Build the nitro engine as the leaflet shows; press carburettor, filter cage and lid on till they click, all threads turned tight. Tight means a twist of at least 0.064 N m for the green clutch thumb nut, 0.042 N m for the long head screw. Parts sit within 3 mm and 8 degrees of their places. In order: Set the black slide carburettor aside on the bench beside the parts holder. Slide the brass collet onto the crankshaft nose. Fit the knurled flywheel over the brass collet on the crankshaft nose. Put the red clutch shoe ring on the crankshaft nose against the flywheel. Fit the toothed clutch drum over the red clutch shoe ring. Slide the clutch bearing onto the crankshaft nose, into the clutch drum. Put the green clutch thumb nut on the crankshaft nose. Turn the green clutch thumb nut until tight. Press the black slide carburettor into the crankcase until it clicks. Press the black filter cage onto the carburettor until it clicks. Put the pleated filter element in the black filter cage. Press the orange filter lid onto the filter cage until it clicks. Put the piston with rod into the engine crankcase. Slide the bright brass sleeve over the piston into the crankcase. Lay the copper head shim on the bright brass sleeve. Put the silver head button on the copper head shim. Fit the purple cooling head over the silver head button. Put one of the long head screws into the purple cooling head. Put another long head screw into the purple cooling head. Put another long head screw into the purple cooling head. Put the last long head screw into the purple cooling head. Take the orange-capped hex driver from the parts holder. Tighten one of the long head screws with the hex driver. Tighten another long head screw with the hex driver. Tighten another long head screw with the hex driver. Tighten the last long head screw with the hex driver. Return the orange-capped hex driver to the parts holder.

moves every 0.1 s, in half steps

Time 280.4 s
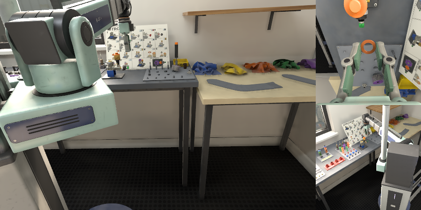C527 R454537519501600501501499600026e451484494

R368444483500502518500
R386476486500502518500
R413528489500502518500
R439570493500502518500
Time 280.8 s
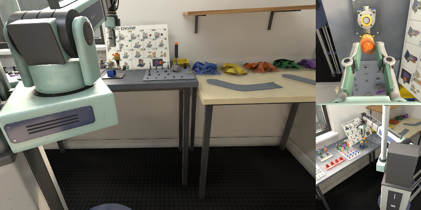C527 R436531516492600501502499600026e440480492

R463594495499502514500
R480596498499502512500
R490576497
R496552498
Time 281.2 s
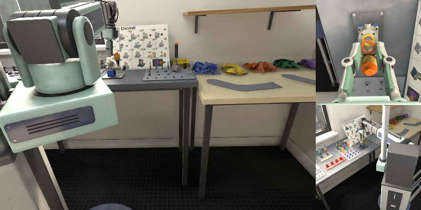C527 R431545516485599500503500600026e439492491

R498528500
hold
hold
hold
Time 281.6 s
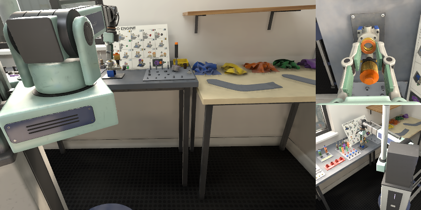C527 R431548516484599500503500600026e439495491

hold
R500502500
R500506500
R500510500
R500512500
R502510500
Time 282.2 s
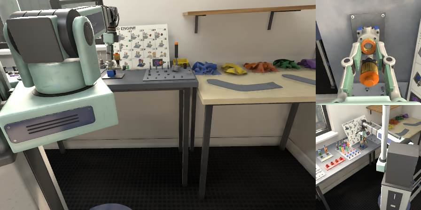C527 R431550516484599500503500600026e439496491

hold
hold
R500502500
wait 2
R500502500500498500510
hold
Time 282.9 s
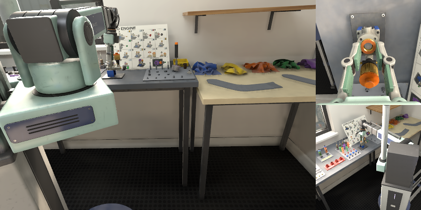C527 R431550516484599500503500600026e439496491

hold
hold
hold
hold
R500496500
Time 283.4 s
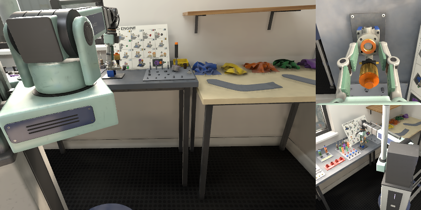C527 R431550516484599500502500600036e439497491

R500486500
R502466500
R506440499
R516412499500502498500
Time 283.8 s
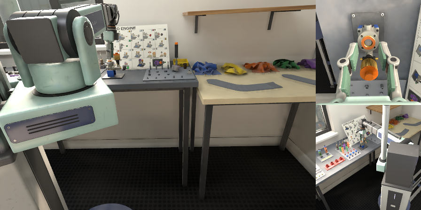C527 R431547516484599500502500600036e439493491

R526392498500502496500
R546398498500500496490
R572424496499500494500
R602464495499500494500
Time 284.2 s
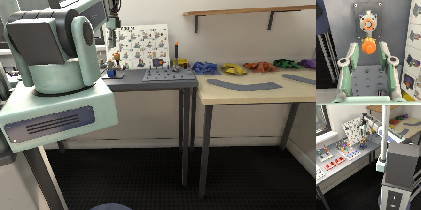C527 R439530515487599500503500600029e443480491

R628502493499500494500
R644528492499500494500
R652542491499500494500
R656548491499500494500
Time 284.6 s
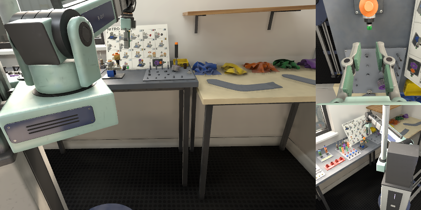C527 R460534514489599500503500600026e459482490

R658550490499500494500
R658550490499500494500
R658550490499500492500
R656548493
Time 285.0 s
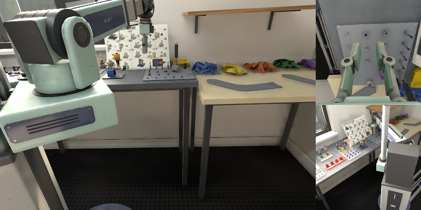C527 R484542513492600500503500600026e478488490

R656550491501500492500
R658550490
R658550490501500492500
R658550490
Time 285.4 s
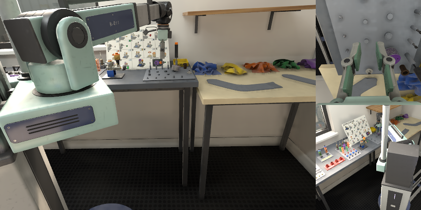C527 R509549511495600501503499600026e497494489

R658548492499500492500
R654550491
R648548491499500494500
R630550493499500494500
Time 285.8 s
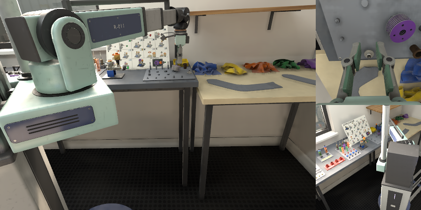C527 R532557510498600500503500600026e517500489

R604550493
R570546496
R540538497
R518526498500500498500
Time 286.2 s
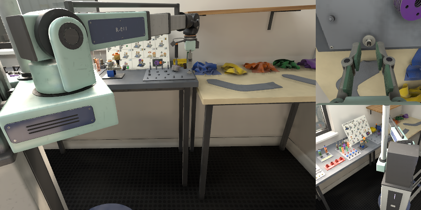C527 R543564509499600500503500600026e528506490

hold
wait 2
R500502500
hold
hold
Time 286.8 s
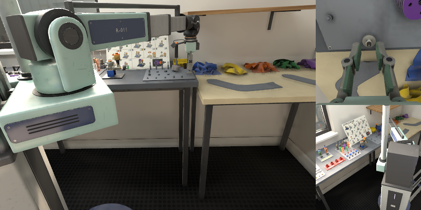C527 R544565509500600500503500600026e528508489

R500510502
R498520502
R498530502
R498530502
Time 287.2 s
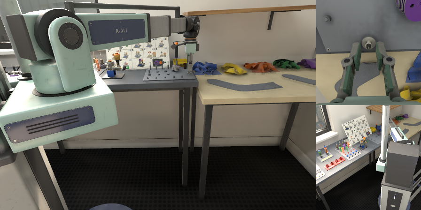C527 R544568510500600500503500600026e528510490

R500522500500500498500
R500512500500500498474
R500506500
hold
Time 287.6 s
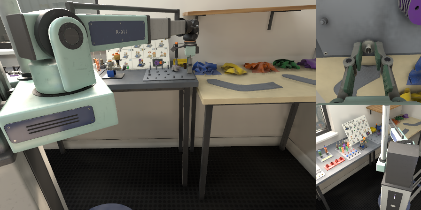C527 R543570510500600500503500600013e528512490

hold
hold
R496496500
R490490501
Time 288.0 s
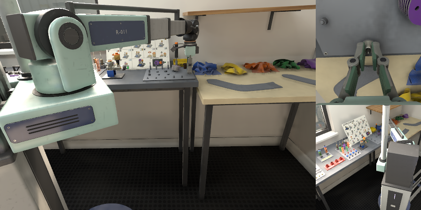C527 R543570510501600500503500600011e528512490

R468476503
R442464503
R408452504
R380444506
